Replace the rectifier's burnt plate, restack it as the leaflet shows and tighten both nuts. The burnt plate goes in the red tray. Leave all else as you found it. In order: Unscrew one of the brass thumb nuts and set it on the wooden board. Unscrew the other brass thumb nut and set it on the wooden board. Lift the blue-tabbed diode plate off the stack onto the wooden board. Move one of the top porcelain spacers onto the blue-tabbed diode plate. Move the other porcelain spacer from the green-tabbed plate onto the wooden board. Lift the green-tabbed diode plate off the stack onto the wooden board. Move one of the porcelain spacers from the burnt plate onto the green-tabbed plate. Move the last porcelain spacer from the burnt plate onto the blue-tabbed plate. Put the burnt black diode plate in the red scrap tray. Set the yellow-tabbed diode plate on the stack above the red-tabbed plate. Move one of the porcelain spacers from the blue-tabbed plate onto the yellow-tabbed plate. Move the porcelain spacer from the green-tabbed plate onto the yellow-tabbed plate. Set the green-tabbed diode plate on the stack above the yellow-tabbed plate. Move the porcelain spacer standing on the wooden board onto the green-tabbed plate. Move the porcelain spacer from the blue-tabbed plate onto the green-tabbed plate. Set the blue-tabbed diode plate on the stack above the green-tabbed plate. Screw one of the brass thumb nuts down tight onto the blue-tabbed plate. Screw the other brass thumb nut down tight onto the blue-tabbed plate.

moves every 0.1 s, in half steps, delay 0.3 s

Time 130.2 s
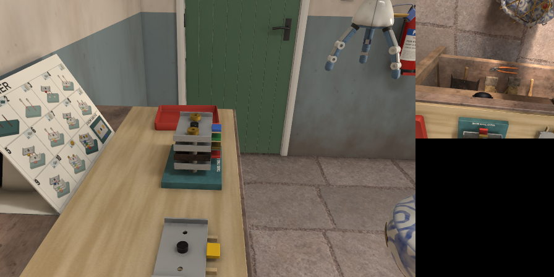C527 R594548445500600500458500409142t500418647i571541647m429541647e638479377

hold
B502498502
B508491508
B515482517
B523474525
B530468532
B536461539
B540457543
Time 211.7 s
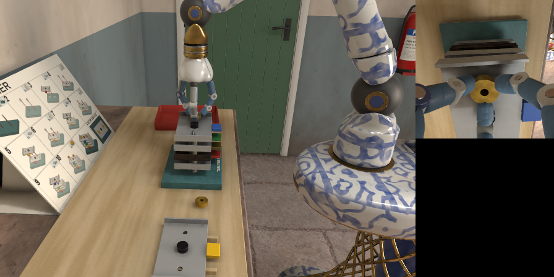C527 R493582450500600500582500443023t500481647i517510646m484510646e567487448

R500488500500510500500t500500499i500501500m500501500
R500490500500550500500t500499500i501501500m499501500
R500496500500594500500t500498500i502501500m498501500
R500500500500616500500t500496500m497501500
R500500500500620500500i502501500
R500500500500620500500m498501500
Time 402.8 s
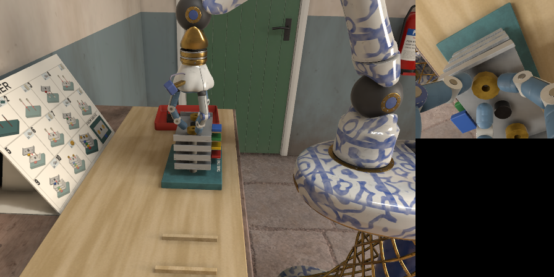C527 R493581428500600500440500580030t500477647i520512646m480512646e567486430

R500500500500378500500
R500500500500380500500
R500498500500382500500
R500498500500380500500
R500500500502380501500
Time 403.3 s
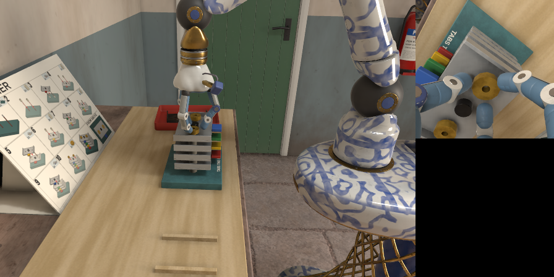C527 R493581428500600500405500470030t500477647i520511646m480512646e567486435

R500500500502380501500
R500500500501380498500
R500500500501380498500
R500500500500380500500
R500500500500380500500
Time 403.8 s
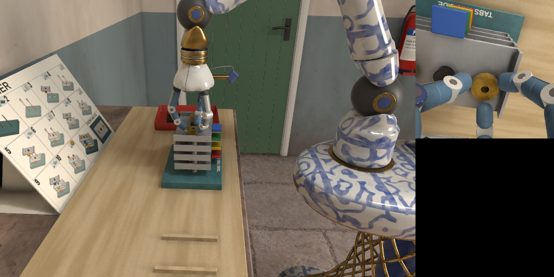C527 R493581428500600500485500401030t500477647i520511646m480512646e567486438

R500500500500382500500
R500500500500380500500
R502498501500388500500
R502498501500428500500
R500500500500474500500
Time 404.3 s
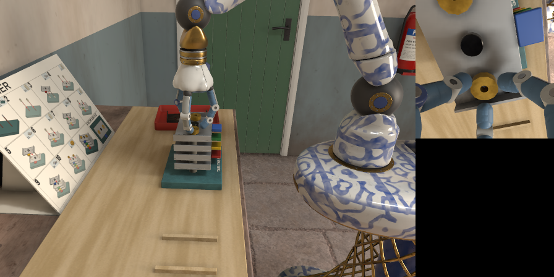C527 R492581428500600500582500443030t500477647i520511646m480512646e566487442

hold
hold
R500506500t500503500i498499501m502499501
R500512500500510500500t500506500i497498501m504498501
R500508500500550500500i496498500m504498500
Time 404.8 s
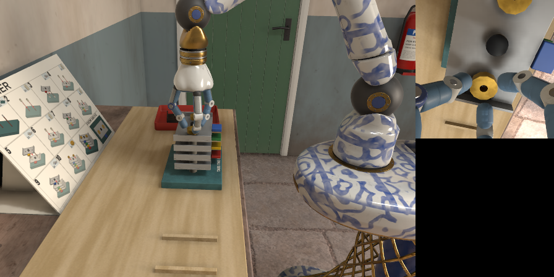C527 R493581428501600500596499472030t500477647i520511646m480512646e566487444

R502502501500594500500t500503498i497498498m503498498
R502504501500618500500t500508495i491495495m508493495
R502502501500622500500t500514493i485492491m515489491
R502500501500622500500t500516493i483491491m517488490
R502500501500620500500i484490491
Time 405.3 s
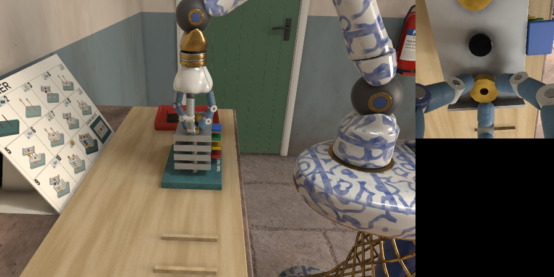C527 R492582428500600499566499424025t500479647i517510646m483511646e566487441

R502500501500620500500m517488490
R502500501500620500500
R502502501498620499500
R502502501498622499500
R502500501500618500500
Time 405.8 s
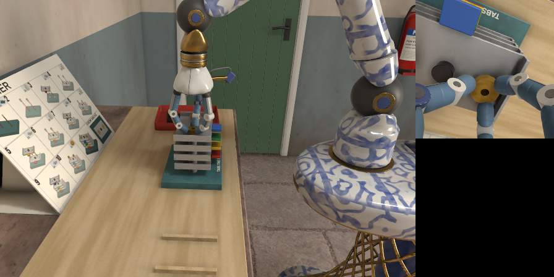C527 R492582428499600500460500408023t500481646i516510645m483511646e567486437

R502500501500618500500
R502500501500622500500
R502500501498620499500
R502502501498620499500
R502502501500620500500
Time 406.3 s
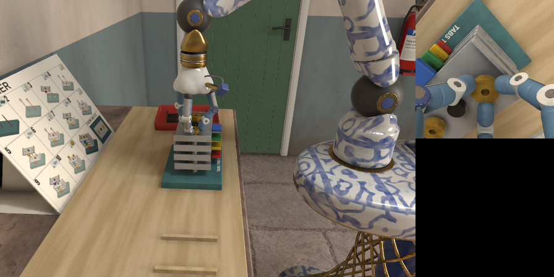C527 R492582428499600500400500497023t500481646i517510646m483511646e567486434

R502500501500622500500
R502500501500620500500m515487491
R500502500500620500500
R500502500500620500500m514490492
R500502500500622500500
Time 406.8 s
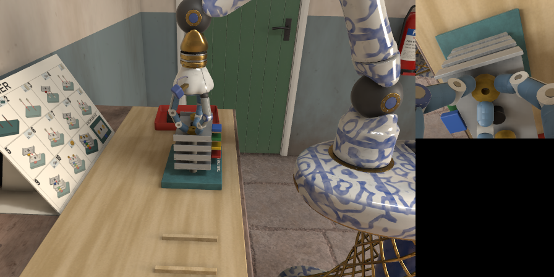C527 R493582428500600500454500589022t500481646i518509646m485509645e567486430

R500502500500618500500
R501502503500620500500
R501502503500622500500
R501502503500622500500
R501502503500610500500
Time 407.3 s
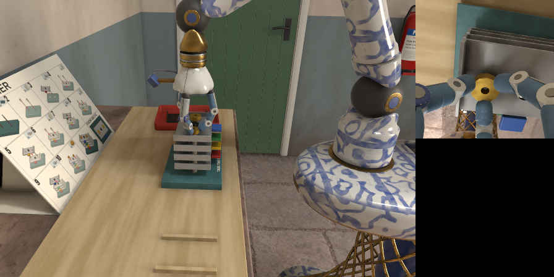C527 R493582428501600500559500581022t500481646i517509646m484508645e567487426

R501502503500570500500
Rt500515492m514493493
R501502503502504501500t500512494i488492494m511495495
Rt500508496i494495497m505498498
Rt500505498i497497499m502500500
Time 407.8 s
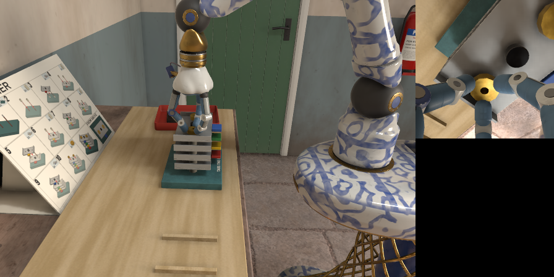C527 R492582428500600499599500516021t500480646i516509646m484507645e567487423

R501502503t500504499i497498499
R501496503t500502499i499499499m502499499
R501490503500490500500t500500499i500500499m501500500
R502492501500448500500t500500499i501501500m500500499
R500496500500404500500t500497500i503502500m499501499
R500498500500386500500t500497501i503502501m497502501
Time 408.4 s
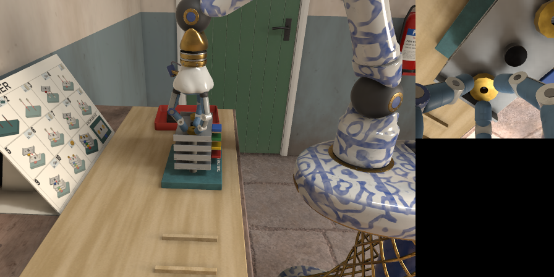C527 R493581428500600500598500519022t500480646i516508645m483508645e567487423

R500498500500382500500i502502501m497503502
R500500500500380500500i502502501
R500500500500380500500t500499500
R500500500500378500500m499501500
R500500500500380500500
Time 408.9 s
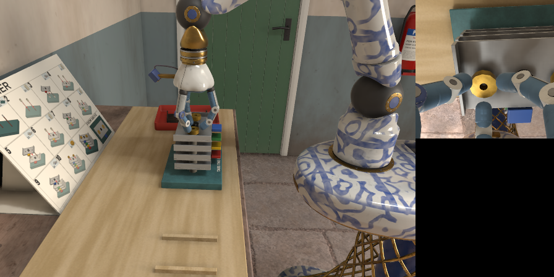C527 R493581428500600500537500593029t500477647i520511646m480511647e568486427

R500500500500380500500
R500498500500380500500
R500498500500382500500
R500500500500382500500
R500500500500382500500
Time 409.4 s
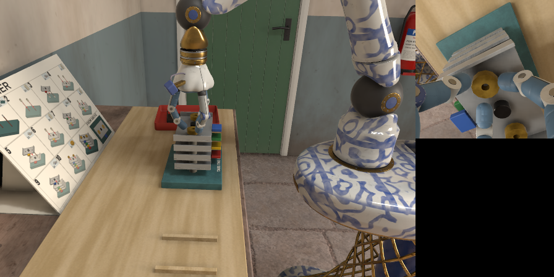C527 R493581428500600500431500573031t500476646i521512647m480511647e568486431

R500500500500380500500
R500500500500380500500
R500500500500378500500
R500500500502380501500
R500500500502380501500
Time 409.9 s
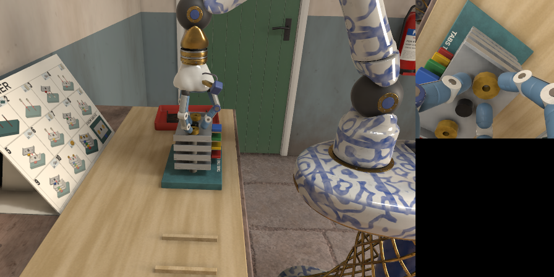C527 R493581428500600500405500470031t500476646i521512647m480511647e567486434

R500498500500382500500
R500500500501382498500
R500500500501380498500
R500500500500380500500
R500500500500380500500
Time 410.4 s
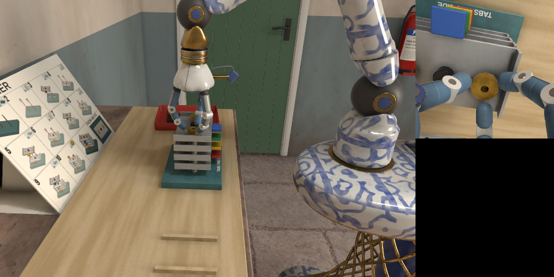C527 R493581428500600500485500401031t500476646i521512647m480511647e567486438

R500500500500380500500
R500498500500382500500
R501498503500388500500
R502500501500430500500
R500500500500474500500
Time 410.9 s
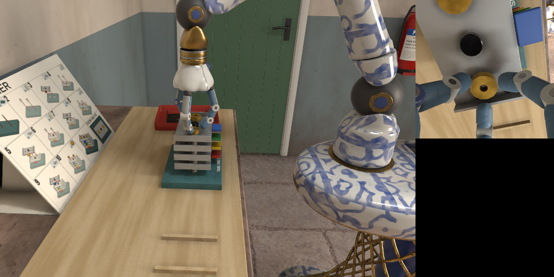C527 R493581428500600500582500443031t500476646i521512647m480511647e567487442

hold
hold
R500506500t500502500i498499500m503499500
R500512500500510500500t500505500i496498500m504498500
R500510500500550500500m504498500
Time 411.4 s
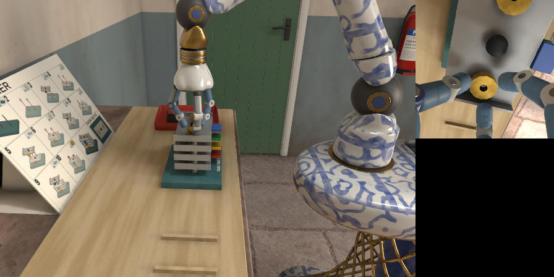C527 R493581428500600500596500472031t500476646i521512647m480511647e566487443

R500504500500594500500t500502500i498499500m501499500
R500500500500616500500t500504498i494497497m505495497
R500502500500620500500t500510495i488493493m511490493
R502502501500622500500t500515492i483490489m517487489
R501500503500622500500t500514493i484490491
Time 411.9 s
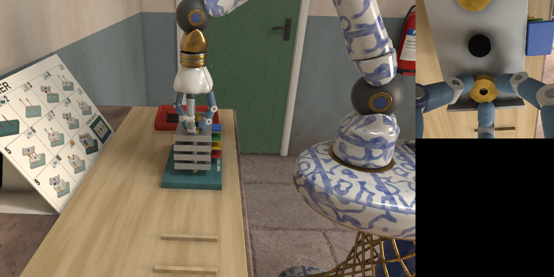C527 R493582428500600500565499424025t500479647i517510646m483512647e566487441

R501500503500620500500i486491492
R501504503500622500500t500506498i492495496m510492495
R501504503500620500500i491494495m511492494
R501504503498618499500t500505498i490494495m512491494
R502506504498622499500t500506498i488493494m513490493
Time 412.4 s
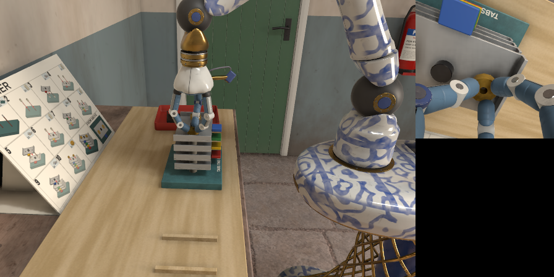C527 R492582428499600500459500409016t500485643i513508644m486510645e567486437

R502506504500620500500t500507497i487493493m514490492
R503506502500622500500t500508496i486492492m514489491
R503506502498622499500
R503506502498622499500
R503506502499620497500
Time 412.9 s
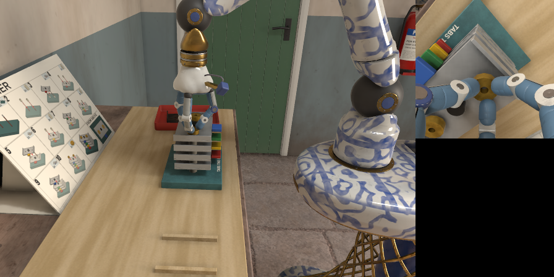C527 R492582428499600500400499496016t500486644i514508644m487511645e567486433

R503506502499620497500
R503506502500622500500
R504506501500620500500
R503506499500620500500
R503506499501620498500
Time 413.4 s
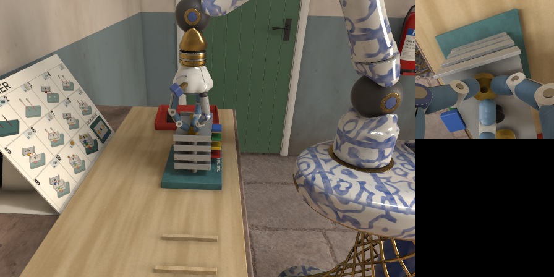C527 R492582428500600500454500589016t500485644i515507644m487511645e567486430

R503506499498622499500
R503506499498620499500
R501506498500620500500
R501506498501618498500
R500506500501612498500
